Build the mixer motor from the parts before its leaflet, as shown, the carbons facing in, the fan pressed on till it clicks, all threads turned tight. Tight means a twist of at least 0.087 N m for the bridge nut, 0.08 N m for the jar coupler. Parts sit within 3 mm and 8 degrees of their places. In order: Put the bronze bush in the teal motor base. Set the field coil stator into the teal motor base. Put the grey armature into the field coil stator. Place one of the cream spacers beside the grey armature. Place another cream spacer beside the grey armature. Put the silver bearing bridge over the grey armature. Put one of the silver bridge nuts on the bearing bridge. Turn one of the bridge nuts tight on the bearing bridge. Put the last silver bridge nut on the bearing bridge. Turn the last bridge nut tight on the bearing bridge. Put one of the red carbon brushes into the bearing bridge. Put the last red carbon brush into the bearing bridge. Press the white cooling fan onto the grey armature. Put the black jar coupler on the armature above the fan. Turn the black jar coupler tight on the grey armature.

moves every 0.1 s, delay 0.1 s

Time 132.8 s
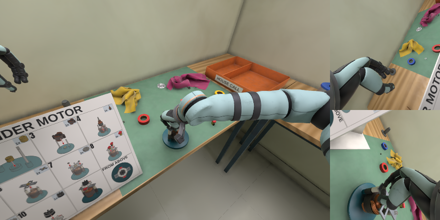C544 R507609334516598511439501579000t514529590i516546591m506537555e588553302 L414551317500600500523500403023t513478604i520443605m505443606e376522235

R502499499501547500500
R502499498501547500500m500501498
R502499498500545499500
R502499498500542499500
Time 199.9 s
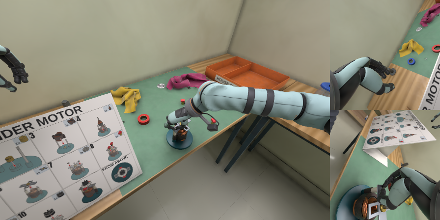C544 R511609333499598520400500497001t515529590i516547592m505537555e600557296 L414551317500600500523500403023t513478604i520443605m505443606e376522235

R501501499500515500500
R502501499500530500500
R502501498500538500500
R502501499500543500500
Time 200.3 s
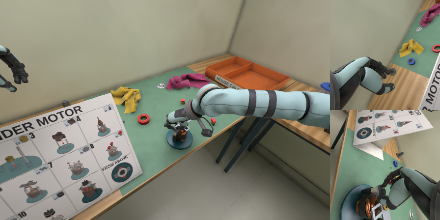C544 R511609333506598519404501528001t514529590i517547592m505538553e600554296 L414551317500600500523500403023t513478604i520443605m505443606e376522235

R502501499500547500500
R503501499501550500500
R503501499501551500500e466492517
R503501499501551500500
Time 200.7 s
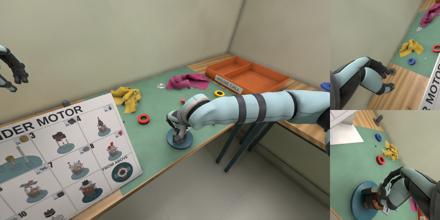C544 R512609333517598510446501584001t513529590i517547591m505538553e593553300 L414551317500600500523500403023t513478604i520443605m505443606e376522235

R502500499501549500500
R502500499500545500500
R502500499500541499500
R501500499501536499500t504508497m500500499
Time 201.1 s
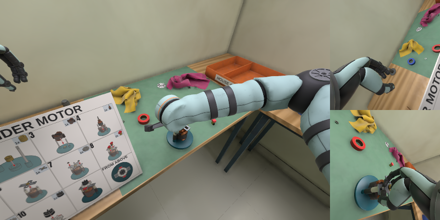C544 R513609332519598495522501598002t512528590i517546591m505538553e572543306 L414550317500600500523500403023t513478604i520443605m505443606e376522235

R501500499501522500500
hold
hold
Rt504507498i500494498
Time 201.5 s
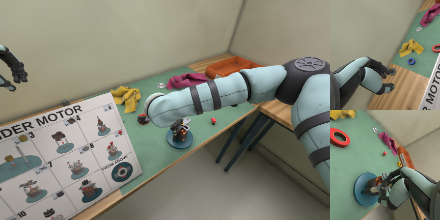C544 R513609332518598492540500592001t513528590i517546591m505538553e566540306 L414550317500600500523500403023t513478604i520443605m505443606e376522235

Rt501502499i500498499
Rt500499500i500501500
Ri500502500
Rt500498500i500503500
Rt500497500i500503500
Rt500494501i500508501m500500502
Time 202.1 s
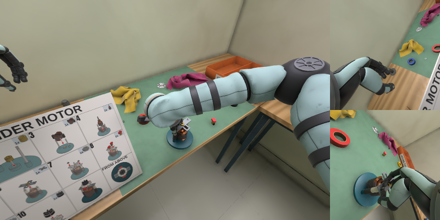C544 R513609332518598492540500592004t512525590i517547590m505538553e566540306 L414550317500600500523500403023t513478604i520443605m505443606e376522235

Rt501495500i499510501m500499505
Rt502499500i498510501m500500505
Ri497508501m500500505
Rt501502500m500500502
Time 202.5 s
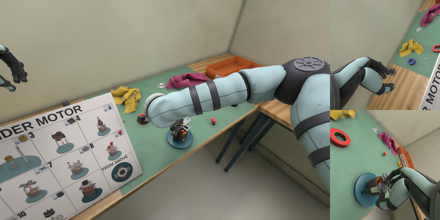C544 R513609332518598493540500592012t514522590i516557591m505537557e566540306 L414550317500600500523500403023t513478604i520443605m505443606e376522235

Ri497503501m500500503
R502498500m500500504
Ri498500502m500500505
R502498500500498500500m500500505
R502498500501484503500i498498501m500501505
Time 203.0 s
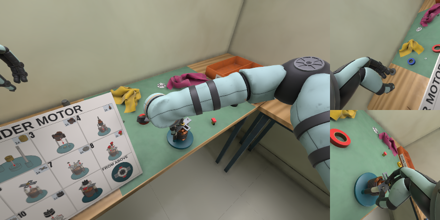C544 R513609332518598493540500592011t514523590i514559591m505536560e566540306 L414550317500600500523500403023t513478604i520443605m505443606e376522235

R502499500501469507500m500502505
R502499499500460509500i499497500m500501501
R502499499500456510500m500500498
R501499500499458510500i499498499m500500497
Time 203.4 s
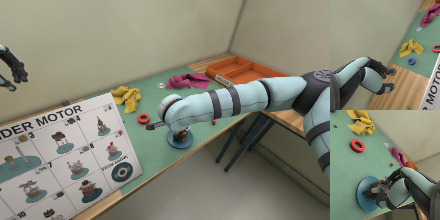C544 R513608332512599499501501600011t514523590i514557593m505537565e581547304 L414550317500600500523500403023t513478604i520443605m505443606e376522235

R500498500499463509500i499498499
R500498500500478506500i500499499
hold
R500499500500499501500
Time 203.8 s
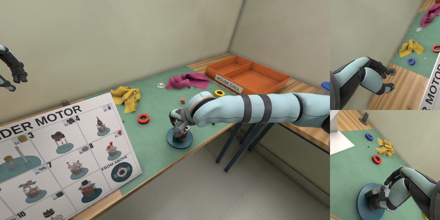C544 R512608332500600501452499587010t514523590i514555592m505537563e596555298 L414550317500600500523500403023t513478604i520443605m505443606e375522235

hold
hold
R501499500500494500500t501502500i501497500
R501499500500488500500t500501500i500498500
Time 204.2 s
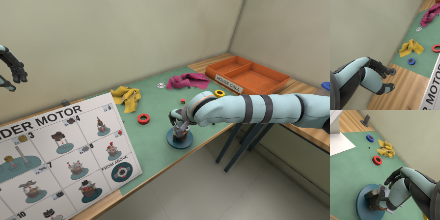C544 R512609332500600501451499587010t514523590i514555592m505537563e597555297 L414550317500600500523500403023t513478604i520443605m505443606e376522235

R501498500500488500500t501504499i501496498m500500498
R500498499500490500500t500501500i500499500m499500500e503497498
R500500499t500502499i500497499m500500499
R500501499t500500501i500500501m500500501
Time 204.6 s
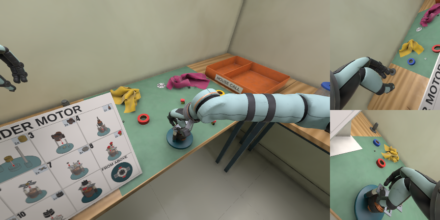C544 R512609333500600500437500577006t515526590i515552591m505537561e599555296 L414550317500600500523500403023t513478604i520443605m505443606e375522235

R501502499t500501500i500499500
R501502499t500502499i500497499m500500499
Rt500501501i500501501m500500501
hold
